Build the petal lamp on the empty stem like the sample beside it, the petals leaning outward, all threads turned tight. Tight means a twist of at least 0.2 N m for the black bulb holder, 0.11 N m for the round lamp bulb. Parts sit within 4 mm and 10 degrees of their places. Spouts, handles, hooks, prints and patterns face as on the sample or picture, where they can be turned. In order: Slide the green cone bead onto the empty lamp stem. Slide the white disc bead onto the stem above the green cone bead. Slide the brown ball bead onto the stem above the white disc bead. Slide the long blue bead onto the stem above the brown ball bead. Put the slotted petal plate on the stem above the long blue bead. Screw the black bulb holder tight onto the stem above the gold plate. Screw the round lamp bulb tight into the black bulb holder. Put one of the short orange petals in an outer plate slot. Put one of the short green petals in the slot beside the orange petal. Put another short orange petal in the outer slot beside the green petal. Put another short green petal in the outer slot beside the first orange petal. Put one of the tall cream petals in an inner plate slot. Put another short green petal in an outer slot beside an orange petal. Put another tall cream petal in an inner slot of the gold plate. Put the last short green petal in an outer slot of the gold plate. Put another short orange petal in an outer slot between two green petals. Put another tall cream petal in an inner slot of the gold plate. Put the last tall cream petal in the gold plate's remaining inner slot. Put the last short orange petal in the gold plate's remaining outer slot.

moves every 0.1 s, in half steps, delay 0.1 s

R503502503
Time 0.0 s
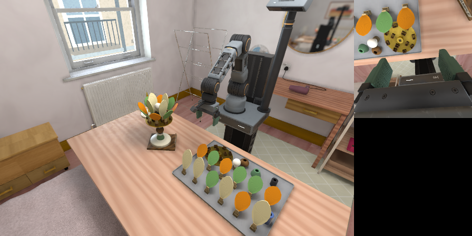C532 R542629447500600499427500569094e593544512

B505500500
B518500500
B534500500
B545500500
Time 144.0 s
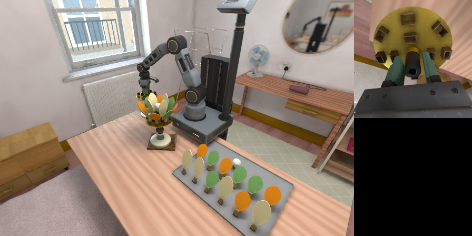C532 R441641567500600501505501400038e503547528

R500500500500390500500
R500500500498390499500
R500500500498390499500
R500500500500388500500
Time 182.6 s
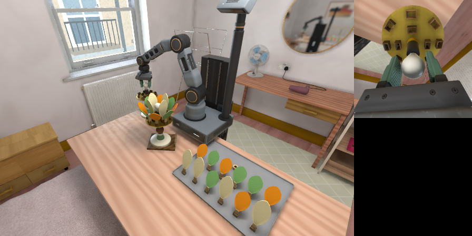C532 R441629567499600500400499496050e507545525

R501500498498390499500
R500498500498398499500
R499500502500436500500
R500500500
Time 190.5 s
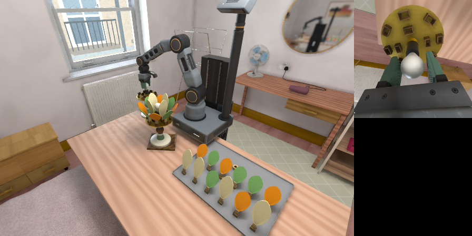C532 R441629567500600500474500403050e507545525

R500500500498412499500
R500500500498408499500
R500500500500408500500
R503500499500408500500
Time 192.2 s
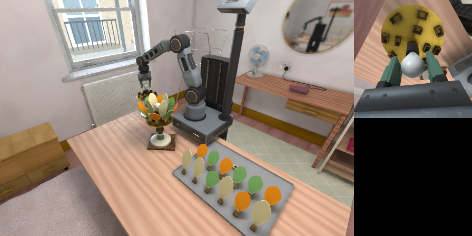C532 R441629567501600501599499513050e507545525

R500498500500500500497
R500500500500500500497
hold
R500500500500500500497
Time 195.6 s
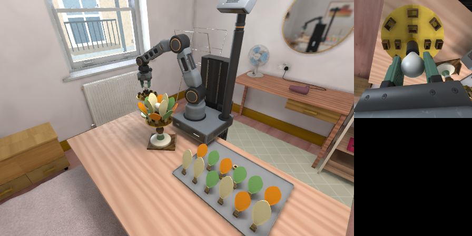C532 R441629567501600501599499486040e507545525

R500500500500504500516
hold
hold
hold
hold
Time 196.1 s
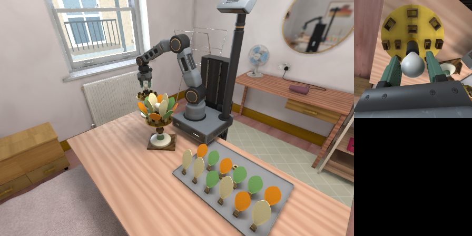C532 R441629567501600500599499485056e507545525

hold
R500496500
R500482500
R500464500
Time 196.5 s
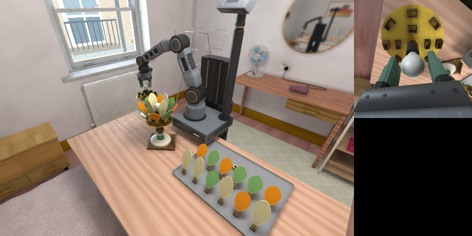C532 R441627567501600500599499484056e507545525

R501448498
R501442496500498500500
R504446484504490500500
R507458469507482498500
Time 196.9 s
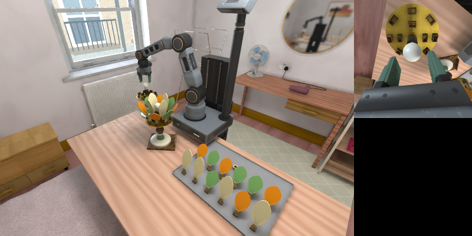C532 R442616566501600502599500488056e511543522

R511462453510474497500
R515462444511468498500
R514462439513466499500
R515462437514464497500
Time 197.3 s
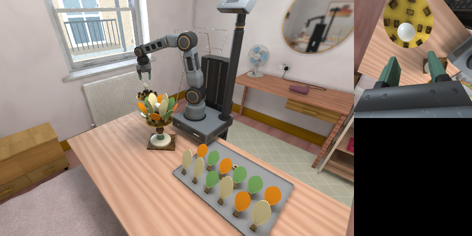C532 R445607554500599511599498510056e520540515

R514462439514464497500
R514462439513466499500
R517462438513466499500
R519466439512464496500
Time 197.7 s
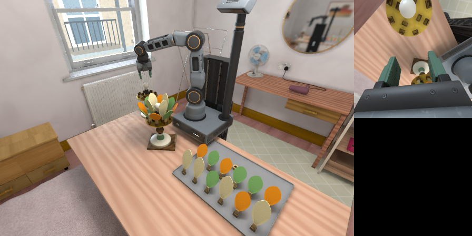C532 R448599540498598522593494536056e531539510

R522470440512464496500
R527474440513466499500
R532476437513466499500
R536480439511466498497
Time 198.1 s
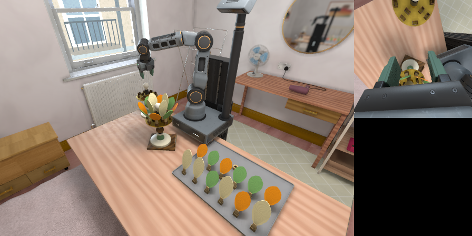C532 R454593527492595531580488558056e542540509

R540486440511466498500
R544490440514466497500
R549494437514466497497
R553498439513464499497
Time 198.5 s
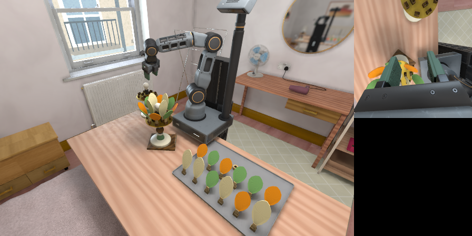C532 R464590513485591538562479575052e553542515

R558500441513464499497
R561504440512466496497
R564508438512466496497
R568512438514466497497
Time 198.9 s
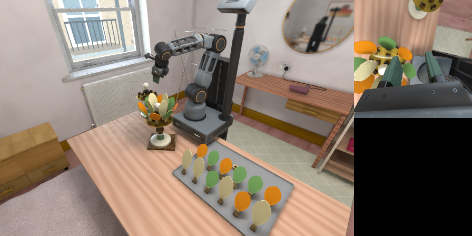C532 R477591500475587542540470587046e558546528

R574514438513466499497
R574518438513466499497
R577522437512466496497
R579524438512468496497
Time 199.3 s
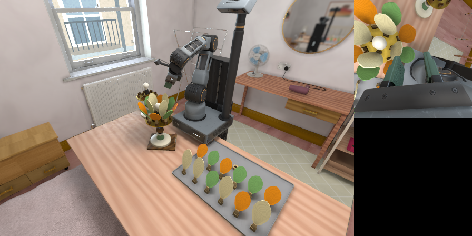C532 R493595486464583543516460590040e547548541

R580524440514468497497
R578526440514466497497
R576528441514466497497
R571530441514466497497
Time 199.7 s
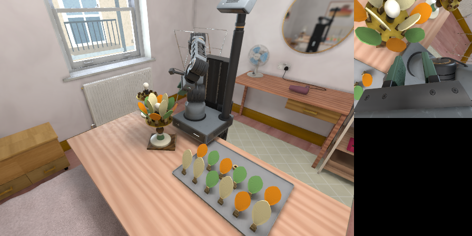C532 R510600473454579541493451587034e531544536

R569530442514466497497
R567532446512466496497
R565534447512466496497
R560534448514466497497
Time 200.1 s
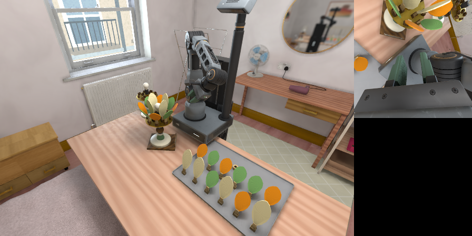C532 R525607461445576535470442576028e529540520

R558536449514466497497
R555536450514466497496
R552536451514466497500
R550538452512466496500
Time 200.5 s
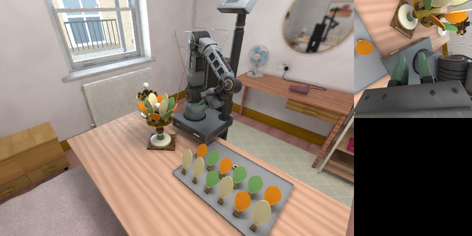C532 R537614451437573528451435559022e534539504

R547540454512466496500
R545542455514466497500
R544542457513464499500
R541542458513464499500
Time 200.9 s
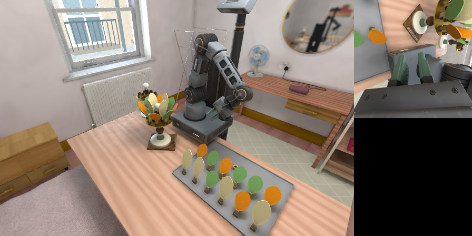C532 R547623441432571518438431537022e543542492

R536542460512466496500
R536542462512466496500
R533544463513464499500
R533544463513464499500
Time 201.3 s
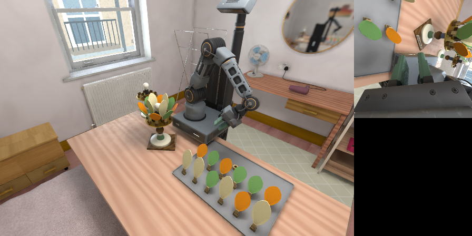C532 R555632433430571507430429512022e551546484

R533544463512464496500
R533544463512464496500
R532544465511464498500
R533544463513464499500
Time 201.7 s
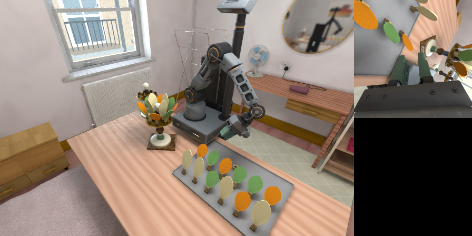C532 R563642425431572495429431486022e557551477

R533544463513464499500
R532546465512466496500
R534546466512466496500
R532544465513464499500
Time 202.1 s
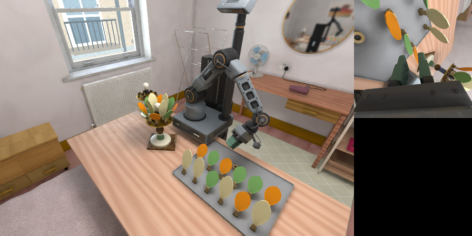C532 R570652417435574484435435461022e563556472

R525542469511468498500
R514540473508476496500
R498532482503488499500
R489524489500496500500
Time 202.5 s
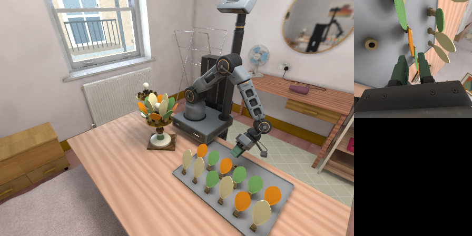C532 R573661411439576477443438446022e567561467

R491514496
hold
hold
hold
R490508498
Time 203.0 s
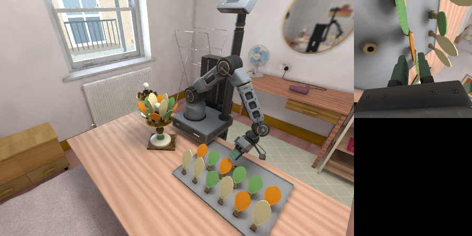C532 R572662410439576477443438446022e567562466

R482518496
R475530493
R471536491
R471534491
